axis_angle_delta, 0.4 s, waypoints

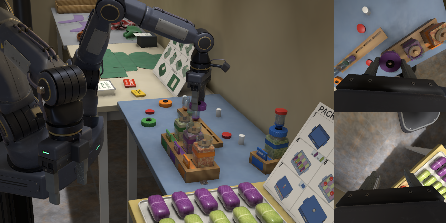R 353 -502 237, 0 0 -100, 24 97 0, 76. L 493 206 172, 0 0 -100, -16 -99 0, 58. Base. Camera 727 -1217 742, -22 90 -39, 97 25 3

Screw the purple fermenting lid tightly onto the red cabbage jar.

right position: 0.0 0.0 0.0; rotation: 0.73 -0.69 0.06 0.5
left position: 0.5 -8.3 -1.0; rotation: 0.02 0.00 1.00 24.0; gripper: 4.7
base: 0.0 0.0 0.0
